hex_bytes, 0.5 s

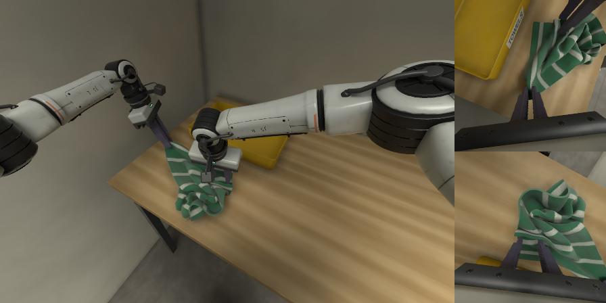R -22 472 354, 6 97 23, -97 0 26, 40. L -218 437 488, 26 97 -1, 0 -1 -100, 11. Base. Head 6 45. Camera 1317, 0 70 71, 100 0 0

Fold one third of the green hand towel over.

6FA7E16BD85D8D0B03AF7800800800800800800F5D800800800800800
